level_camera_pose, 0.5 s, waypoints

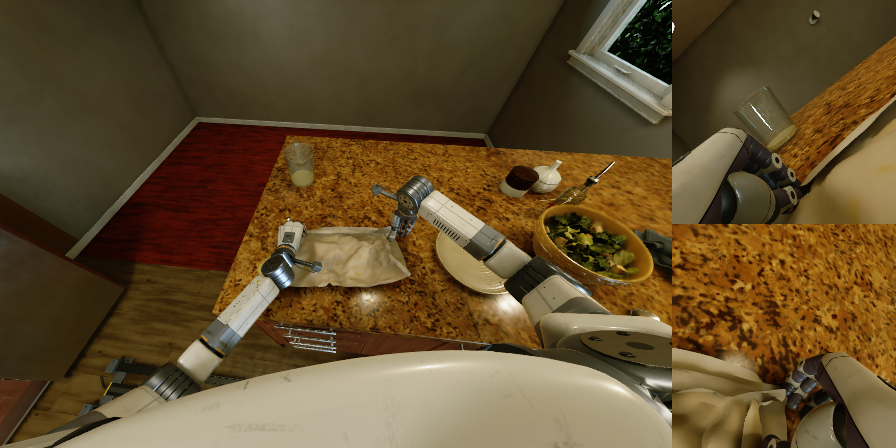R 194 636 431, -17 91 -38, 36 42 83, 39, tips 15 25 124, 20 82 122, 5 75 125, -13 69 121, -28 71 109. L -124 662 459, 5 81 59, -7 59 -80, 0, tips 21 -46 124, 24 -55 127, 6 -42 123, -10 -43 56, -22 -42 51. Base. Head -9 53. Camera 1597, 0 80 60, 100 0 0
R548659358483591462536542583039t500500500i500500500m500500500r500500500l500500500 L469666365505581559493559420000t500500500i500500500m500500500r500500500l500500500 B500500500 E500500

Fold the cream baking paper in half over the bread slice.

R550647357491596475534526590030t500499500i501487503m499495501r500501500l500501500 L469666365505581558493559419000t496482492i497515495m499504498l501501500 E499500
